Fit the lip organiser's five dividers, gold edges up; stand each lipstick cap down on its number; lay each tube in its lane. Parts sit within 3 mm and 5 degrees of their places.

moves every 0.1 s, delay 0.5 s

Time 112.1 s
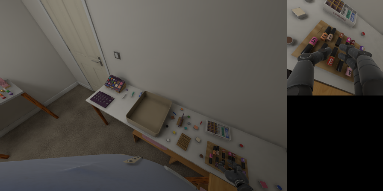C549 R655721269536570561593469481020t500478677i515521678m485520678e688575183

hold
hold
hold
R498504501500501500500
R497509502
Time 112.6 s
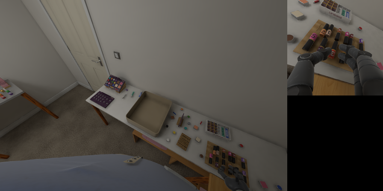C549 R654724263538565566592474472020t500478677i515521678m485520678e686583185

R497514502500501499500
R498516501
R498514500
R498507500
R498503499
Rt500497501
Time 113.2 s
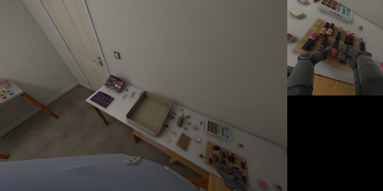C549 R654727263539565566592474471020t500478677i515521678m485520678e686586187

Rt500496501
Rt500495501
Rm500501501
Rt500494502
hold
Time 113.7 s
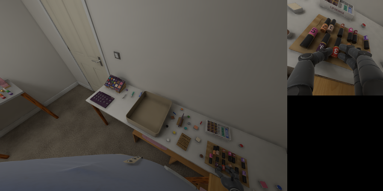C549 R653732264539564566592473471017t500481676i515521678m485520678e685591189

Rt500502501i500494500m500496500
Rt500504500m500495500
Rt500504500
Rt500503499i500498499m500497499
Rt500509496i500494497m500491496
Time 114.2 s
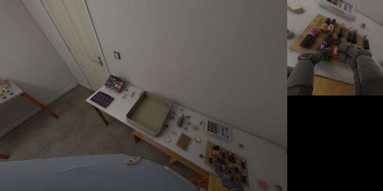C549 R654732264540564565592473471018t500480676i515521678m485519678e685591189

Rt500516493i500489495m500486494
Rt500517492i500489495m500484493
Rt500517493m500482493
Rt500515493i500495498
Rt500514494m500481493
